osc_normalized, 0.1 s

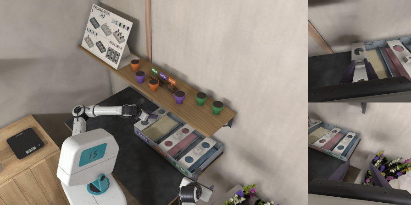R 483 -251 1058, 65 27 -71, 38 -92 0, 77. L 600 326 985, 76 11 -65, 14 -99 1, 36. Base. Camera -77 -660 2153, 43 61 -66, 82 -57 -1

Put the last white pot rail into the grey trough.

[0.000, 0.000, 0.000, 0.000, 0.000, 0.000, -0.20, 0.009, -0.054, -0.006, 0.000, 0.000, 0.000, 0.60, 0.000, 0.000, 0.000]
